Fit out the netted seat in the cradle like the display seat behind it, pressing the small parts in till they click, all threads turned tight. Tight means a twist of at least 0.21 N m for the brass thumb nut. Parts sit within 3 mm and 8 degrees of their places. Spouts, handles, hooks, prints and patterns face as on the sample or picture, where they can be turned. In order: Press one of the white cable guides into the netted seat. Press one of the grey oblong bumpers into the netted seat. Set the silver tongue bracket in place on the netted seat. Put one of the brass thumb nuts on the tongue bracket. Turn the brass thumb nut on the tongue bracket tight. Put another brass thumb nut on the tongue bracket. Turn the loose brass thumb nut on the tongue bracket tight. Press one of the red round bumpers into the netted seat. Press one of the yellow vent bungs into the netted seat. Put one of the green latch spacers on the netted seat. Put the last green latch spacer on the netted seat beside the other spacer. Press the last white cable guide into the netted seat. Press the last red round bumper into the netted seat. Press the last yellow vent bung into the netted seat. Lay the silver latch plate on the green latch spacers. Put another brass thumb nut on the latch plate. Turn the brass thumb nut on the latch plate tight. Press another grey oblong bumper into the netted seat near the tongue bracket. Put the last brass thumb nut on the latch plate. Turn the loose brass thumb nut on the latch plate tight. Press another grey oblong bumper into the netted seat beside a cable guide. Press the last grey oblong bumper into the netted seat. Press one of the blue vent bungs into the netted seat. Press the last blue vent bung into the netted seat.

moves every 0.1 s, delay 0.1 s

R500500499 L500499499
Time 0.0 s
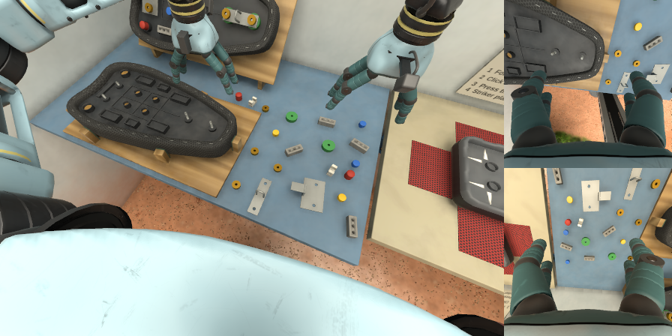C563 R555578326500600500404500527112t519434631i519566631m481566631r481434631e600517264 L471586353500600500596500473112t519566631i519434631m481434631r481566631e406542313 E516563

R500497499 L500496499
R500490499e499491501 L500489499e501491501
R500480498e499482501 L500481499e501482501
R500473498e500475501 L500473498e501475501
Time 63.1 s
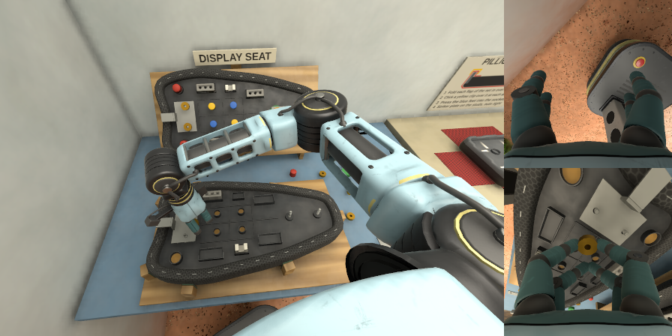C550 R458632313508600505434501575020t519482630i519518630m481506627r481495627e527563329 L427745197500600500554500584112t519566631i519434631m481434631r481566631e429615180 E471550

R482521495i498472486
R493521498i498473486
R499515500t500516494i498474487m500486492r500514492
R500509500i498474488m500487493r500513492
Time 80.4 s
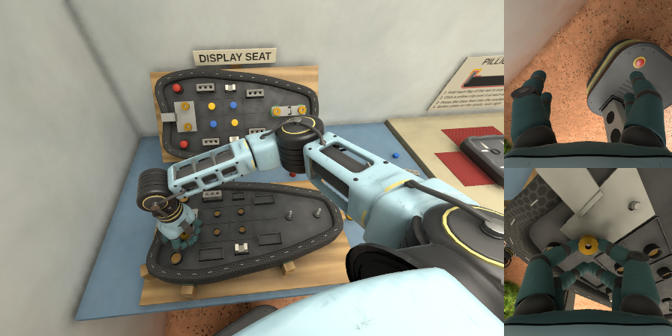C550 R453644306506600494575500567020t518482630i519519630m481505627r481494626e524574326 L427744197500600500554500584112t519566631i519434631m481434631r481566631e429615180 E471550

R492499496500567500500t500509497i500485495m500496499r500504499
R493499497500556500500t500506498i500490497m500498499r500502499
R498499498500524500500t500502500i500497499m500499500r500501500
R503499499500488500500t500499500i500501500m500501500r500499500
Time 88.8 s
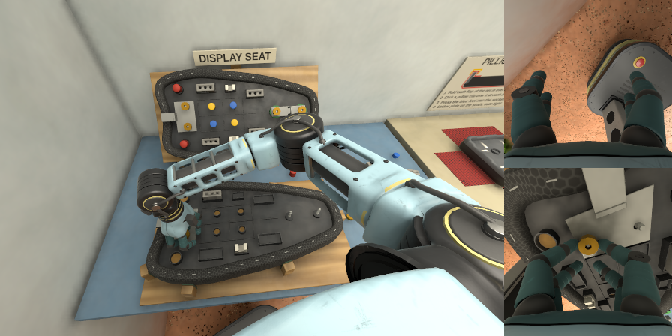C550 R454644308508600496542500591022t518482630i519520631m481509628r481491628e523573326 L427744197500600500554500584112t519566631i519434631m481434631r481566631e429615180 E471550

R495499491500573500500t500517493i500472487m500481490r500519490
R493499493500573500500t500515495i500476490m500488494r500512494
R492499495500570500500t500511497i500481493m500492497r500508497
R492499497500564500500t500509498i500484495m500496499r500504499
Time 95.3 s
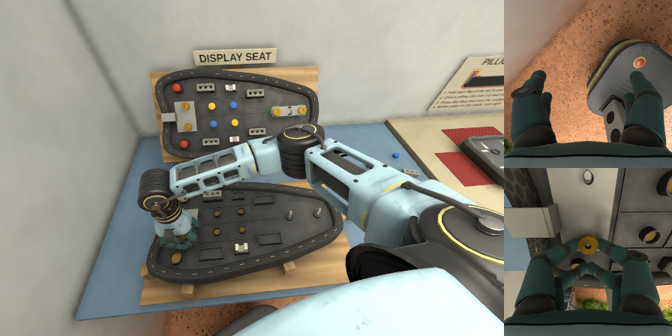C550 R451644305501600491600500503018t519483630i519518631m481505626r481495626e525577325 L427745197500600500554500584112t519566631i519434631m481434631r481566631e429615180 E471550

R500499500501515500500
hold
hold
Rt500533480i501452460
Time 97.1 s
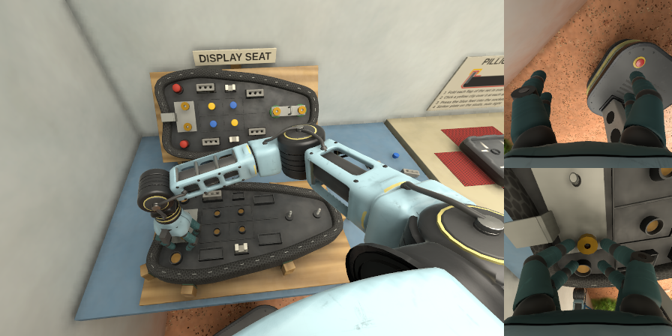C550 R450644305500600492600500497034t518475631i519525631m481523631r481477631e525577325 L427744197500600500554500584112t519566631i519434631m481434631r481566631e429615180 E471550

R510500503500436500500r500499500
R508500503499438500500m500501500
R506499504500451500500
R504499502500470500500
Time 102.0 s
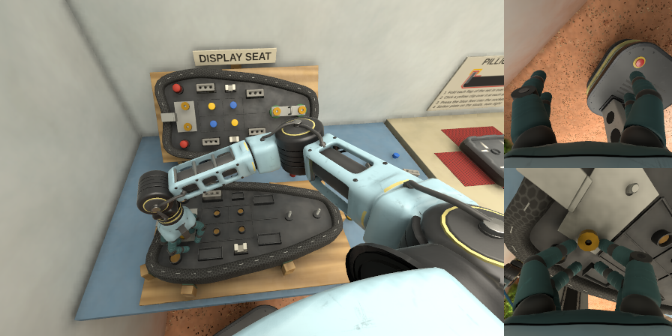C550 R454644305507600494572499569032t518474630i519523630m481521629r481479629e523574326 L427744197500600500554500584112t519566631i519434631m481434631r481566631e429615180 E471550

R501499502500494501500i500506502
R501498504500487501500m500502501r500498501
R501498505500482501500m500501501
R502499504500481501500t500500501
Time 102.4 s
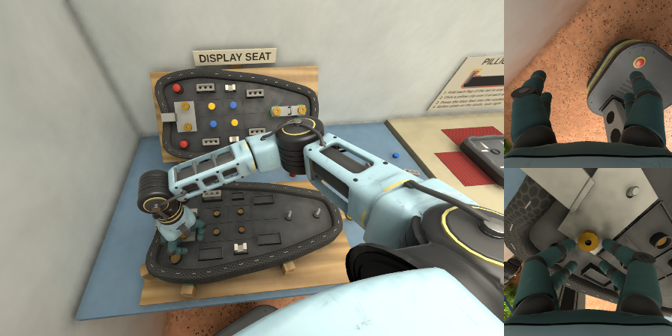C550 R454644306507600494566500575037t518475630i519528631m481526631r481475630e523573326 L427744197500600500554500584112t519566631i519434631m481434631r481566631e428615180 E471550

R502500502500486500500
Ri500499500m500499500r500501500
Ri500498500
hold
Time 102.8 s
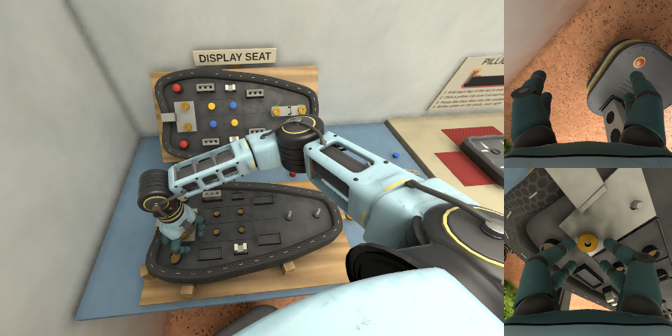C550 R454644307507600496554500584038t518475631i519529632m481526631r481474631e523573326 L427744197500600500554500584112t519566631i519434631m481434631r481566631e428615180 E471550

Ri500497500
Ri500496499
R500499500500499501500
R499499501500497501500t500502499i500496499m500499500
R499499501500496500500t500506500i500488500m500489500r500511501
Rr500511500
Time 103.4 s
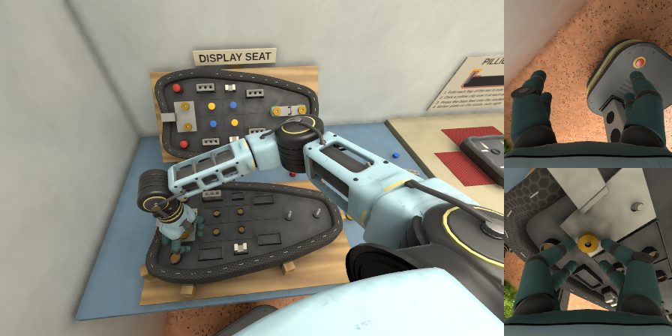C550 R454644307507600496553500585034t518476631i519525631m481525631r481475631e523573326 L427744197500600500554500584112t519566631i519434631m481434631r481566631e429615180 E471550

Rt500505500i500495500m500495500r500505500
Rt500501499r500501499
Rt500517492i500473487m500477488r500524488
R501500500t500530483i500455469m500459471r500541471
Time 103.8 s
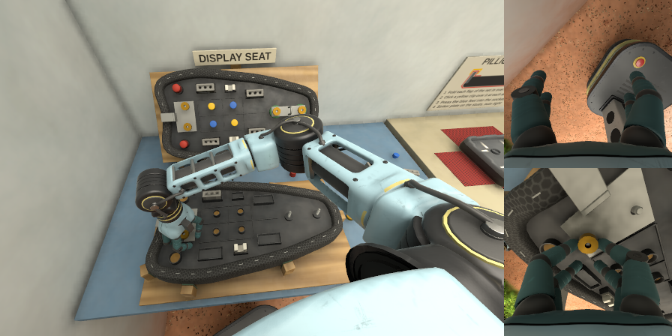C550 R454644307508600496551500586024t518480631i519520632m481517631r481484631e523573326 L427744197500600500554500584112t519566631i519434631m481434631r481566631e428615180 E471550

Rt500537475i500448453m500454457r500545458
Rt501536477m500463465r500536465
R501499499500503501500t501531482i500453463m500468473r500532474
R500499499500508501500t500526487i500458472m500473481r500526482
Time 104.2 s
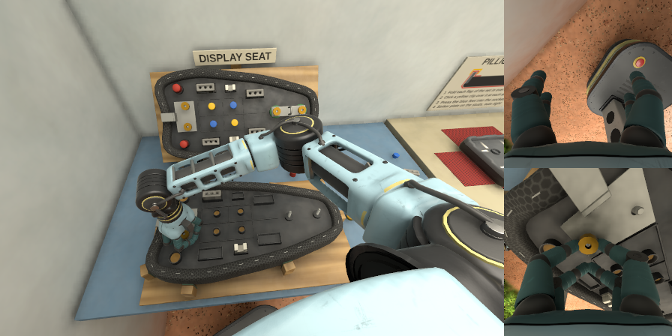C550 R454644307508600496551499586019t518483629i519518631m481505626r481496625e523573326 L427744197500600500554500584112t519566631i519434631m481434631r481566631e429615180 E471550

R500499499499512501500t500521491i500464480m500480488r500520488
R500499498499514500500t500517494i500470485m500485492r500514492
R500499498500515500500
R499499498500515500500t500518493r500515492
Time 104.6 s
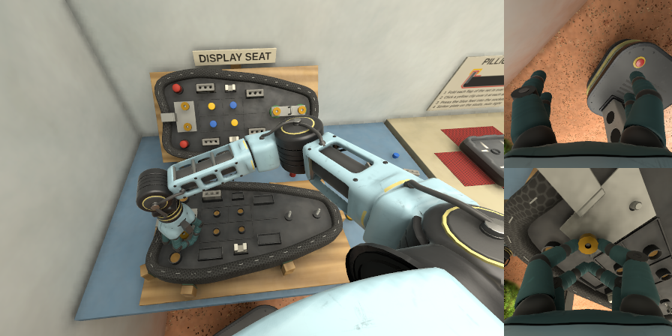C550 R454644307507600495560500580020t519482630i519518631m481506627r481495626e523573326 L427744197500600500554500584112t519566631i519434631m481434631r481566631e428615180 E471550

R500499498500512501500
R500499499
hold
Rt500518493i500471486m500485492r500514492
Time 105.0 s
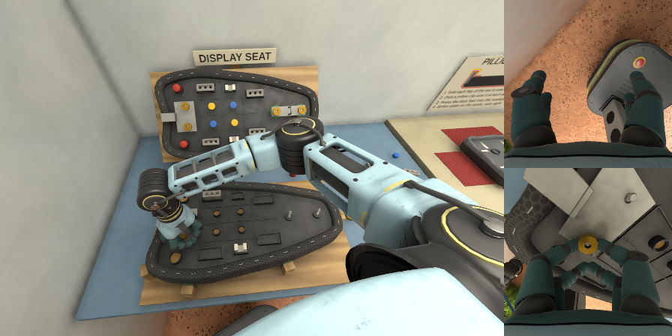C550 R453644306506600494571500571020t519482630i519518631m481506627r481495627e523574326 L427744197500600500554500584112t519566631i519434631m481434631r481566631e428615180 E471550

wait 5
R500499500
hold
hold
R500499499500501500500t500521491i501465481m500480488r500519488
R499499499500507500500t500526487i501460474m500474481r500525482
R499499498500513500500t500529484i500456469m500470477r500529477
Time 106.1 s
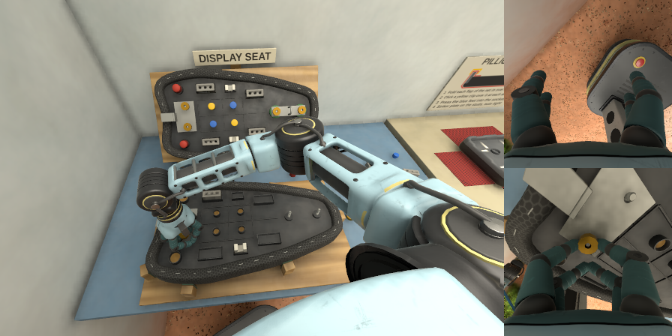C550 R453644307506600494571500570020t518482630i519518631m481506627r481495627e523574326 L427744197500600500554500584112t519566631i519434631m481434631r481566631e428615180 E471550

R499499498500512500500t500531482i500453464m500468473r500532473
Rt500534479i500451458m500465468r500534468
Ri500450458r500535468
Rm500465467
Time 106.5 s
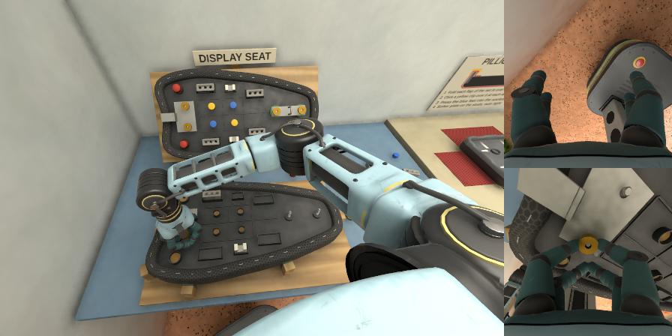C550 R453644306505600493579500562019t518483630i519518631m481505627r481496626e523574326 L427744197500600500554500584112t519566631i519434631m481434631r481566631e428615180 E471550

hold
hold
R500499499500506500500
R499499499500510500500
R499499499500510501500
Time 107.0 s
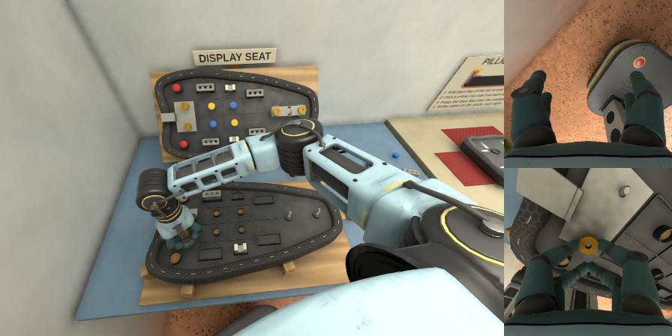C550 R452644306505600493582500558019t518483630i519518631m481505627r481496626e523574326 L427744197500600500554500584112t519566631i519434631m481434631r481566631e428615180 E471550

R500499499
hold
hold
R501499499500501500500
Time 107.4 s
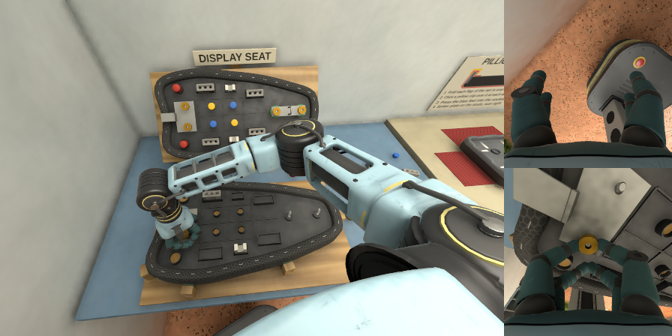C550 R452644306504600492584500554019t518483630i519518631m481505627r481496626e523575326 L427744197500600500554500584112t519566631i519434631m481434631r481566631e428615180 E471550

hold
R500499499500503500500
R500499499500508500500
R499499499500512500500
R499499499500514501500
R499499499500512501500
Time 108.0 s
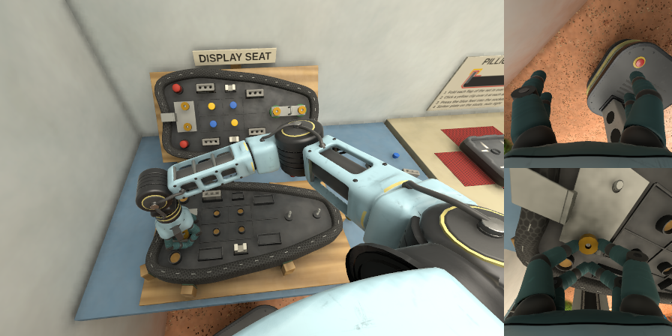C550 R452644306504600492588500547019t517483630i519518631m481505627r481496626e523575326 L427744197500600500554500584112t519566631i519434631m481434631r481566631e428615180 E471550

hold
hold
hold
R500499499500502500500
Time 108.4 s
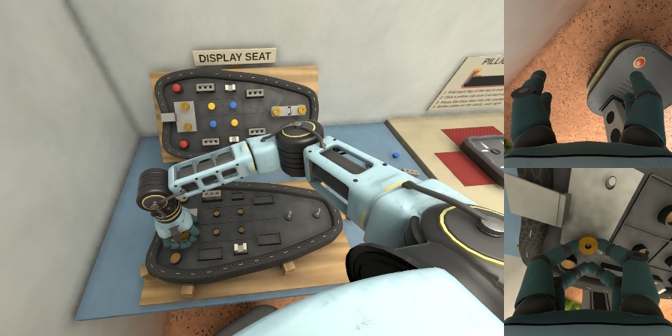C550 R452644306503600492592500540019t517483630i519518631m481505627r481496626e523575326 L427744197500600500554500584112t519566631i519434631m481434631r481566631e428615180 E471550

hold
hold
Rt501527486i500458471m500471477r500528478
Rt500510497i500483494m500489494r500511494
Rt500499500i500501500m500501500r500499500
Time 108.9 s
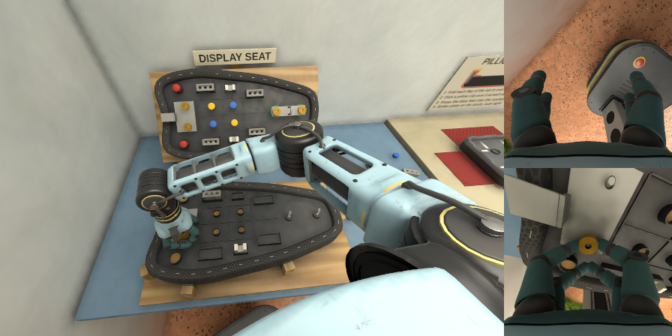C550 R451644306504600492592500539020t517483630i519519631m481505627r481496626e523575325 L427744197500600500554500584112t519566631i519434631m481434631r481566631e428615180 E471550

Rt500497500i500503500m500503500r500497500
Rt500495500i500504500m500504500r500495500
Rt501493500i500505499m500512502r500487502
Rt501495501i500505500m500514503r500486504
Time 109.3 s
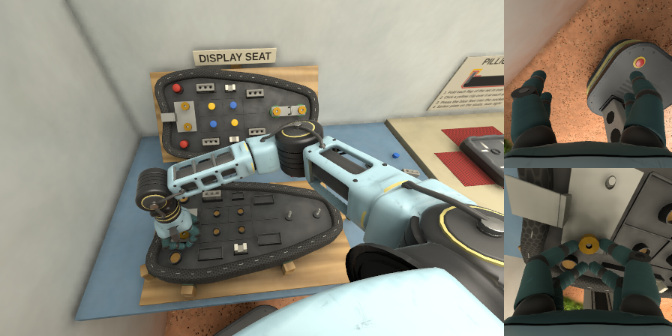C550 R451644305503600492592500538030t517477630i519524631m481511628r481490627e523575326 L427744197500600500554500584112t519566631i519434631m481434631r481566631e429615180 E471550

R502499500t501498501i500502500m500512503r500487504
R502498500i500499500m500508502r500492502
R502492500r500495501
R503484500t500497500i500502500m500506501r500494501
